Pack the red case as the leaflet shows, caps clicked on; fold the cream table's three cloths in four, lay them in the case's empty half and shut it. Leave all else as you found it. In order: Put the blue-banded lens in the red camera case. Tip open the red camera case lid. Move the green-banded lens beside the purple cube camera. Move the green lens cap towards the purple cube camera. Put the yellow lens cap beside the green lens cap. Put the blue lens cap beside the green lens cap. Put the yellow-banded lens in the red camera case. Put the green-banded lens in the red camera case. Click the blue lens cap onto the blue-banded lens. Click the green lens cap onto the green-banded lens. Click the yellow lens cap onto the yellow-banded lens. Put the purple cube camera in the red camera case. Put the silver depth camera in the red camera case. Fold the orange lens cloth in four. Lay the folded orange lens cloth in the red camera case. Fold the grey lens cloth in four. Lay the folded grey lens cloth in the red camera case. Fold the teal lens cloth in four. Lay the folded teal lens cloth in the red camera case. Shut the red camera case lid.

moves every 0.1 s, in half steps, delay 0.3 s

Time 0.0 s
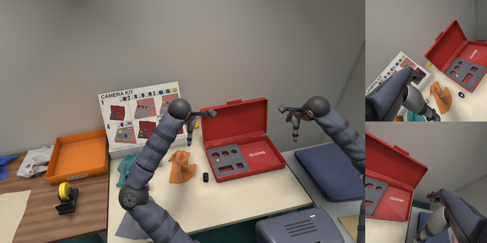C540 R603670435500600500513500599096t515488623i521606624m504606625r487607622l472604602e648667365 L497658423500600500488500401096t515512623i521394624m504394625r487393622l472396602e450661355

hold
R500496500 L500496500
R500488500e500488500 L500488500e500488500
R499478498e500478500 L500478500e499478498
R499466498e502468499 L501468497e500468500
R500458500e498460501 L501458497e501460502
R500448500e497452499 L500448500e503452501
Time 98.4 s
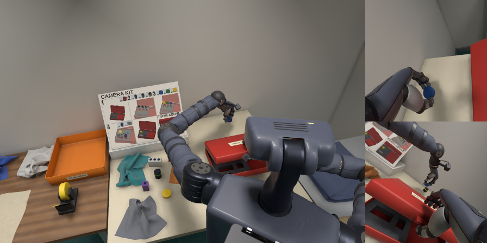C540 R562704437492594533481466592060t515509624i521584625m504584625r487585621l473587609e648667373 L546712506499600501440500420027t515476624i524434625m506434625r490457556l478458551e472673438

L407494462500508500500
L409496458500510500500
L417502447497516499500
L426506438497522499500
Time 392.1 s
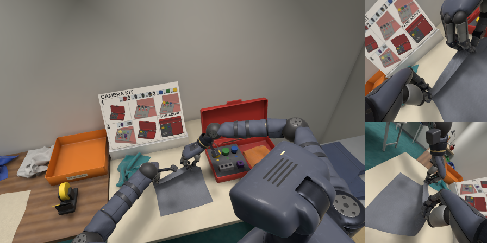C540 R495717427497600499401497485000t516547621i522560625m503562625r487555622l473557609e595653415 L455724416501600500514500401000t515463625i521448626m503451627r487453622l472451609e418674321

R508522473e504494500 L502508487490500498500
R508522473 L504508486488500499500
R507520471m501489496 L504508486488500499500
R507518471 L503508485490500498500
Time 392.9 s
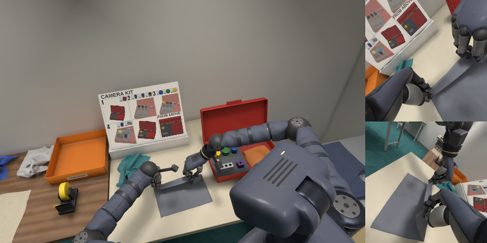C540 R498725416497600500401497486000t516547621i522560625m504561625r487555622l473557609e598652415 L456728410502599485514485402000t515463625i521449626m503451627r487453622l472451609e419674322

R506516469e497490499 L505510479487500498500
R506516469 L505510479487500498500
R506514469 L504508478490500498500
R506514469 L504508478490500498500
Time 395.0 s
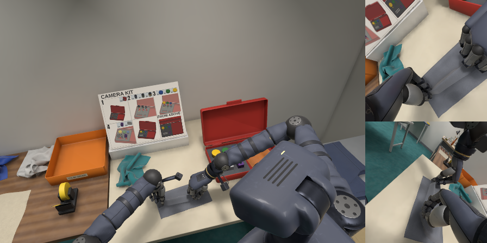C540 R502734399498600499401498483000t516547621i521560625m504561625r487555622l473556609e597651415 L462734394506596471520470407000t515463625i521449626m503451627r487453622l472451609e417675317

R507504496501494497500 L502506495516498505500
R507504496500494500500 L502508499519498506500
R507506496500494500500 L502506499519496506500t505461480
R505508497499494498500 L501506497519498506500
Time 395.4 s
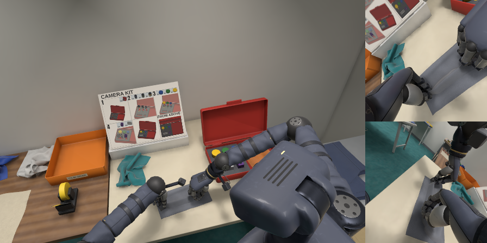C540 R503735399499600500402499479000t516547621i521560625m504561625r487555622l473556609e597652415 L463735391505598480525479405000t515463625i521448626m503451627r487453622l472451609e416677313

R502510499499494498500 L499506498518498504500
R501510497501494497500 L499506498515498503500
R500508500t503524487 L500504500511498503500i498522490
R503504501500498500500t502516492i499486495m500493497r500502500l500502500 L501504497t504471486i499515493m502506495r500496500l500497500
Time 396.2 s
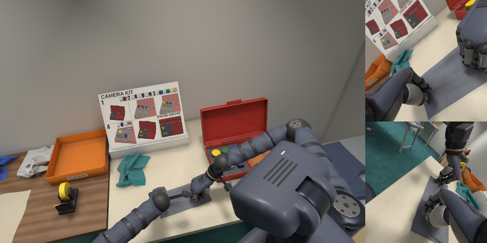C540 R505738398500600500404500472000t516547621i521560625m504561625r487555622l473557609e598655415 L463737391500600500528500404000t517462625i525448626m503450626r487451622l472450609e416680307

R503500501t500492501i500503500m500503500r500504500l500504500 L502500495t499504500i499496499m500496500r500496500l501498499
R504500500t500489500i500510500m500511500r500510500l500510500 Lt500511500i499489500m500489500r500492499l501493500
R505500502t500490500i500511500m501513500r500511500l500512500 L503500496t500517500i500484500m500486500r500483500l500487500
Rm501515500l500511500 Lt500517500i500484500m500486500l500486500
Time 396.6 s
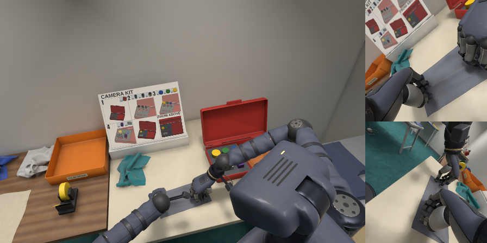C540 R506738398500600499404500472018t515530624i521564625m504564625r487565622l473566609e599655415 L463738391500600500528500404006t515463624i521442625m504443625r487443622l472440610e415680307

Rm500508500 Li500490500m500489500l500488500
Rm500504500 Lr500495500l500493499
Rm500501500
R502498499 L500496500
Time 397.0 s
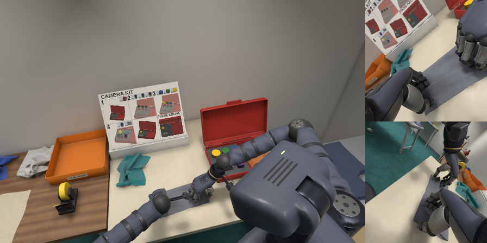C540 R506738398500600499404500472047t515516625i521577626m504580625r487578622l472580609e600655415 L463738390500600500528500404042t515482624i521424625m504425625r487425622l473425610e415680306

R502488499m500499500 L500486500l500499500e497488504
R500476500i500501500r500501500l500501500 L500474500e495482503
R496464500m500498500e502474499 L497460499
R493456499 L496452500t500499500m500501500
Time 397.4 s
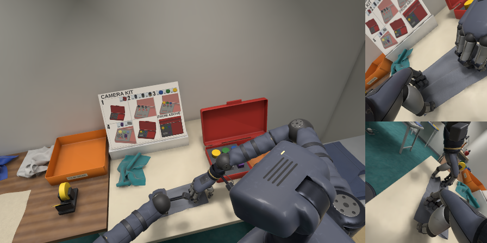C540 R506737398500600499404500472050t515515625i521578626m504582625r487579622l472581609e600654415 L463737390500600500528500404048t515485624i521422625m504421625r487421622l472420609e415679307

R483458502 L490450503500502500500
R472464508m500499500 L480452506500504500500m500500501r500501500l500501500
R463472511500498500500 L472458508500504500500i500501500m500501500
R457476509 L467462511500506500500t500499500i500500501
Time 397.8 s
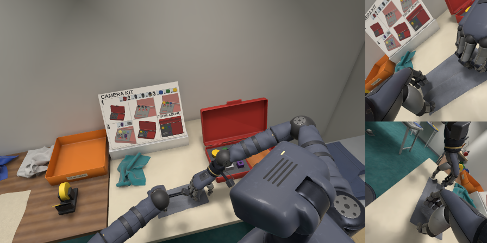C540 R505730398500600500404500472049t515515625i521579625m504580625r487580622l472582609e600649414 L463728390500600500528500404048t515485624i521422625m504422625r487421622l472419609e414675306

R457480509 L464464510500506500500i500501500
R460482510501498502500 L466464509500506500500
R470486507 L474472507500504500500
R480490504 L483482507
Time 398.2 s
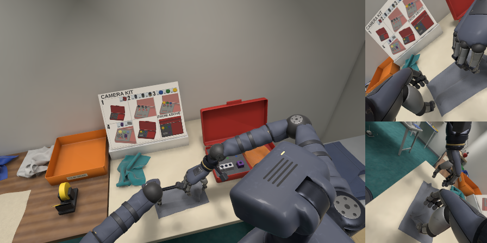C540 R497724400500600499404500471049t515515625i521579625m504579625r487580622l472582609e593649415 L457719392500600500524500403047t515484624i521422626m504423625r487422622l472420609e412670303

R490496503e493494499 L493492504500502500500
Re493494499 L498496501
hold
R500500500
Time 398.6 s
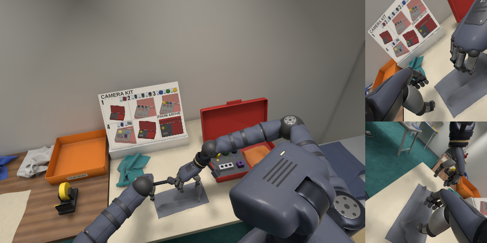C540 R491721402500600500404500471049t515515625i521579625m504579625r487580622l472582609e589649414 L452714393500600500522500402046t515484624i521423625m504423625r487422622l472420609e411668302

L498500501t500499500l500501500
R493506499 L489498501
R484512500 L477494503500502500500r500501500
R475520500498498501500 L467490506502504499500m500501500
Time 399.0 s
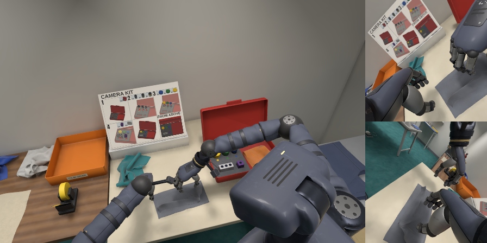C540 R491721402500600500404499471049t515515625i521579625m504579625r487580622l472582609e589649414 L451714393500600500521500402046t515483624i521423625m504423625r487422622l472420609e411668302

R470522500 L459488508502506499500m500501500
R470524500 L456488508501506502500i500501500
R470524500501498502500 L456488508501506502500i501500500l500501500
R473528501 L459488508502506499500i500501500
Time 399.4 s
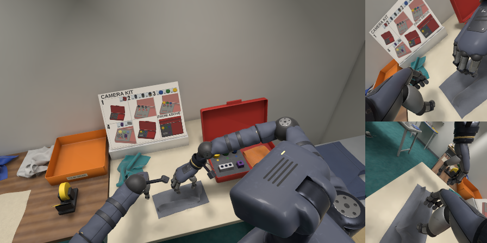C540 R487724402499600499405499470049t515515625i521579625m504579625r487580622l472582609e586651414 L446713394500600501519501402045t515483624i521423625m504423625r487423622l472421609e411667300

R479532500500498500500 L459488508502506499500e497484490
R487536500e482522496 L467492506e498488492
R496536500e489518497 L480494504501502502500
R500530500e492514498 L491498500
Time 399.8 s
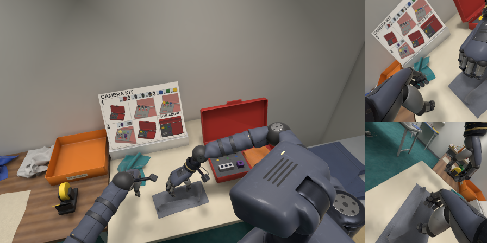C540 R481731402499600499405499468049t515515625i521579625m504579625r487580622l472582609e578658413 L436710396500600501514501401044t515483624i521424625m504424625r487423622l472422609e410664296

R502520499 L497498499
R500508500
hold
hold
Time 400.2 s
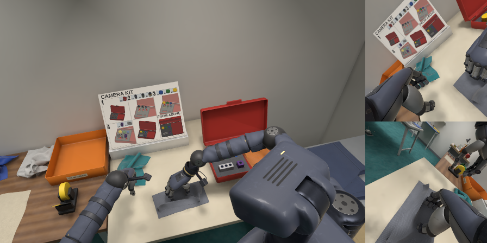C540 R480737402499600499405499468049t515515625i521579625m504579625r487580622l472582609e577661413 L433709397499600502513502401044t515483624i521424625m504424625r487423622l472422609e410664295

hold
R500500500
R500504500
R500508500
R500508500
R502508499
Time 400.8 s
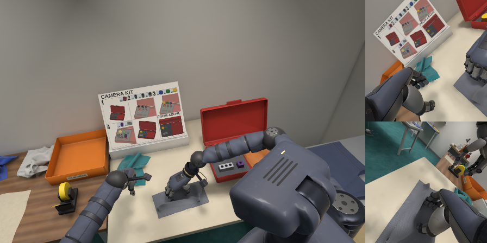C540 R480738402499600499405499468049t515515625i521579625m504579625r487580622l472582609e576662412 L433709397499600502513502401044t515483624i521424625m504424625r487423622l472422609e410664295

R502510499
hold
R503508501t500500499
Rt501504500i500498500m500499500r500494500l500494500
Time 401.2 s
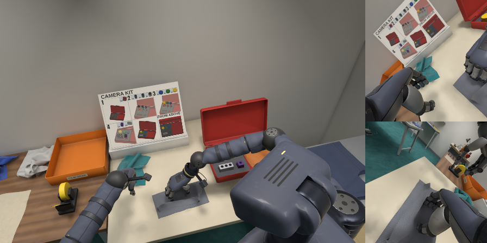C540 R480738402499600499405499468050t515514625i521579625m504579625r487580622l472582609e576662412 L433709397499600502513502401044t515483624i521424625m504424625r487423622l472422609e410664295

Rt501511499i500494500m500497500
Rt501518497i500491498m500495499
Rt501518497i500491499m500495499r500497500l500497500
Ri500493499m500495499r500496500l500496500
Rt500502500i500497500m500496500r500495500l500495500
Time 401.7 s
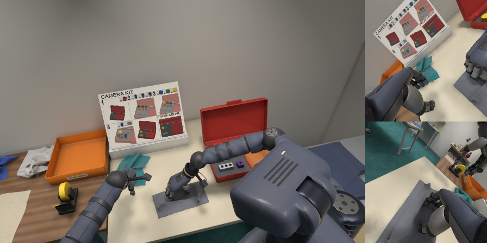C540 R480738402499600499405499468038t515522624i521574625m504577625r487574622l472576609e576662412 L433709397499600502513502401044t515483624i521424625m504424625r487423622l472422609e410664295

R503506501t500497501l500497500
Rt499493502i500502501m500500501r500501500l500501500
R503508501t499489502i500504501m500502501r500504500l500504500
Rt499489502i500505501r500505500l500505500
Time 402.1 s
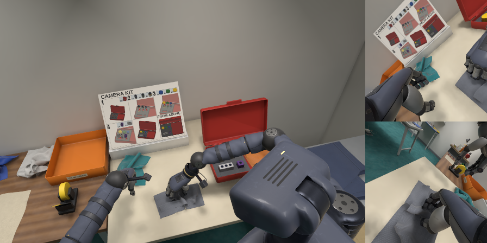C540 R480739402498600499405498468023t516532622i521569624m504572624r487569622l472571609e576663412 L433709397499600502513502401044t515483624i521424625m504424625r487423622l472422609e410664295

R503508501t500489502i500506501m500503501
Rt500489502i500505501
R503508501t500492502i500502501m499500501r500499500l500499500
R503508501t499493501
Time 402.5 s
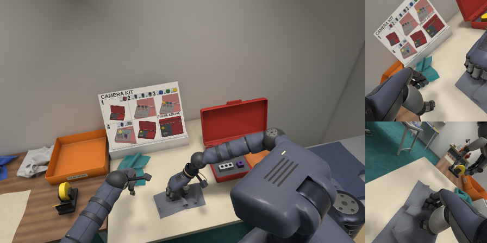C540 R480738402498600499405498468032t515525623i521572625m504573625r487574622l472576610e576663412 L433709397499600502513502401044t515483624i521424625m504424625r487423622l472422609e410664295

Rt500503500i500497500m500499500r500494500l500494500
Rt501516497i500491498m500496499r500494500l500494500
Rt502525493i500486496m500493497
R503508501t502523493i500488497m500493498r500497500l500497500
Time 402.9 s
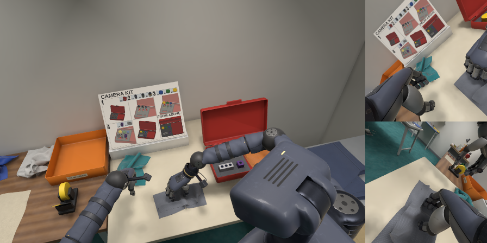C540 R479738402499600499405499468037t515521624i521573626m504574626r487572622l472574610e576662412 L433709397499600502513502401044t515483624i521424625m504424625r487423622l472422609e410664295

Rt501514495i500491498m500495499r500497500l500497500
Rt500502500i500497500r500497500l500496500
R503504501t499495503i500500501m500499501r500496500l500496500
R503506501t499492504i500502501l500497500
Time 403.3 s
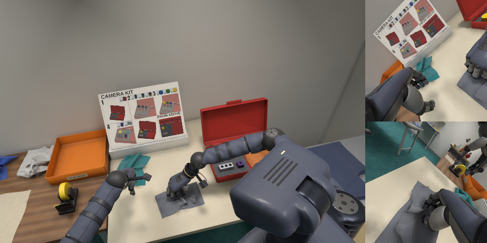C540 R480739402499600499405499468005t517544618i521561623m504566623r487567622l472569610e576663412 L433709397499600502513502401044t515483624i521424625m504424625r487423622l472422609e410664295

R503508501t499492503i500502501m500500501r500497500l500497500
Rt499493503i500503502r500498500
Rt499492503r500498500
Ri500504502m500501502
R503510501t499492502m500501501
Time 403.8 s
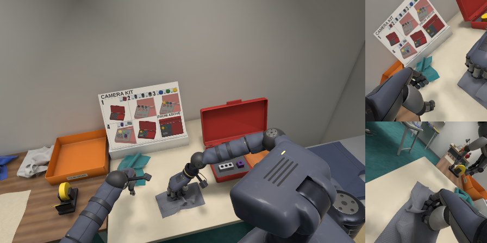C540 R480739402498600499405498468007t516540621i521560624m504564624r487561622l472563610e576663412 L433709397499600502513502401044t515483624i521424625m504424625r487423622l472422609e410664295

Rt499491502i500506501m500502501r500503500l500503500
R503510501t499489503i500507501r500506500l500506500
Rt499489503m500503501r500507500
Rt499488503i501506501m500503501r500504500
Rt500486503i501505501m500503501
R504510503i501502501m500501501r500499500l501499500
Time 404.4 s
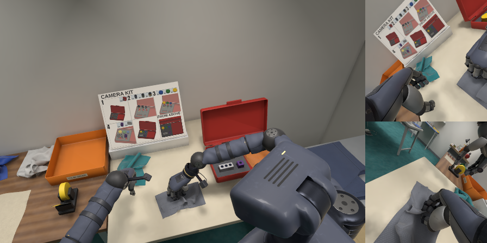C540 R479739402498600499405498468012t515537622i521563625m504565625r487565622l472567610e576663412 L433709397499600502513502401044t515483624i521424625m504424625r487423622l472422609e410664295

Rt500487503i500501501m500500501
R505510502t500498501i500499500m500499500r500494500l500495500
Rt500510497i499493498m500497498l500495500
Rt502520494i499489497m500494498
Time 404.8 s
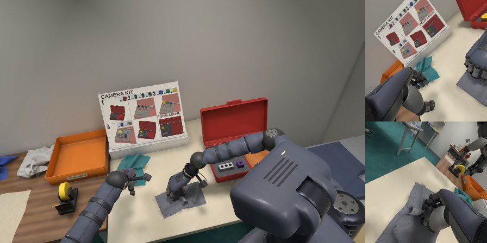C540 R479738402498600499405498468019t516532623i521567626m504567625r487567622l472568610e576663412 L433709397499600502513502401044t515483624i521424625m504424625r487423622l472422609e410664295

Rt502518494i499490497
R500506500t503520491i500489496m500494498r500499500l500499500
Rt502515493i500491497m500495499r500498500l500498500
R503508501t502518491i500488496m500494498
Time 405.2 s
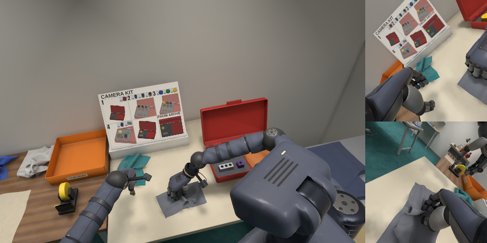C540 R480739402499600499405499468002t516544620i521559624m504562624r487561622l473563610e576663412 L433709397499600502513502401044t515483624i521424625m504424625r487423622l472422609e410664295

Rt502519490m501494498r500498500l500498500
Rt502520490i499487495m501493498r500498500l500498500
Rt502520490i499486495r500498500
Rm500494498r500498500l500498500
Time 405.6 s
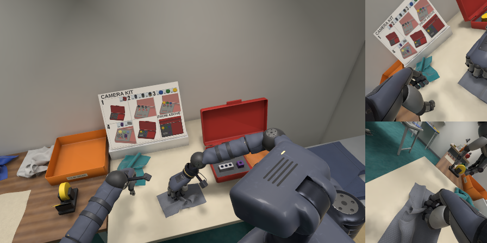C540 R480739402498600499405498469000t517546620i521559624m504560624r487560622l472561610e576663412 L433709397499600502513502401044t515483624i521424625m504424625r487423622l472422609e410664295

Ri499485495
Rt503520489i499484494r500499500
Rm500493498r500499500l500499500
Rt503521489
Rr500499500
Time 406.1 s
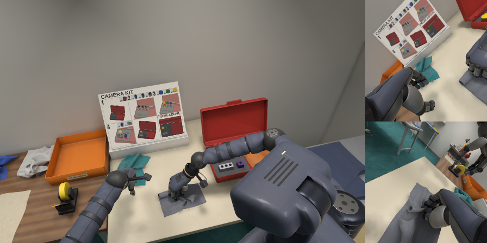C540 R480739402498600499405498468000t516547620i520559624m504558624r487556622l472558610e577663412 L433709397499600502513502401044t515483624i521424625m504424625r487423622l472422609e410664295

Ri500483494r500499500l500499500
Rt503522489m501493497
Rr500499500
Rt502522488r500499500l500499500
Ri497482493
Rr500499500l500499500
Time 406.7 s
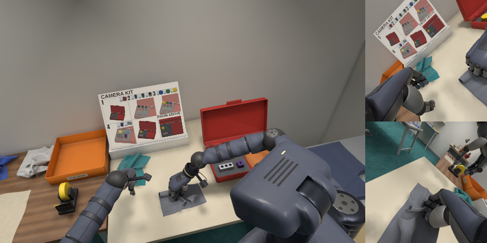C540 R480739402498600499405498469000t517548620i523559625m504556624r487555622l472557610e577663412 L433709397499600502513502401044t515483624i521424625m504424625r487423622l472422609e410664295

R502504499
R500496500t503522488m500494498
R500488500
R500480500l500499500
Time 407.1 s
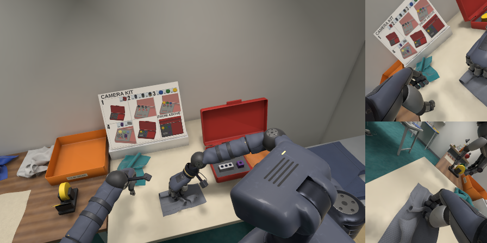C540 R480738402498600499405498468000t516548620i521559625m504556623r487554622l472556610e577663412 L433709397499600502513502401044t515483624i521424625m504424625r487423622l472422609e410664295

R500472500i500480492m501494497r500499500
R500470500
R500468500t503523487
R500466500m500494497
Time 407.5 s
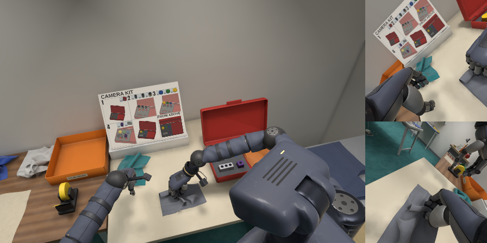C540 R480735402499600499405499468000t516548621i521560625m504555624r487554622l472555610e577661413 L433709397499600502513502401044t515483624i521424625m504424625r487423622l472422609e410664295

R500464500
R500466500l500499500
R502480499r500499500e501484502
Re501490497
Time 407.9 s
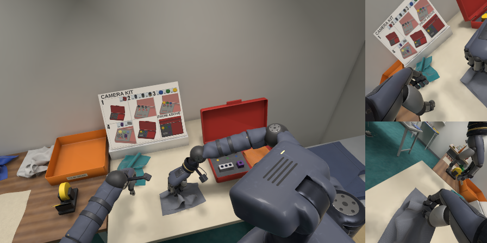C540 R480728402499600499405499468000t517549620i524559625m504554623r487553622l472555610e578657413 L433709397499600502513502401044t515483624i521424625m504424625r487423622l472422609e410664295

R500500500
hold
hold
hold
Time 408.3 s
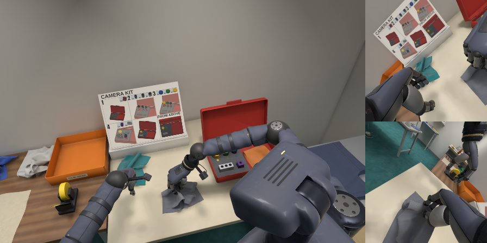C540 R480725402499600499405499468000t517549620i524559625m504554623r487552622l472554610e578655413 L433709397499600502513502401044t515483624i521424625m504424625r487423622l472422609e410664295

R500498500 L500500500501500497500r500501500
R501488502 L502496499501498493500t500499500
R501476502500502500500 L501490497502494487500
R502462504 L501484497504490482500
R502454504500502500500 L502480495507486478500l500501500
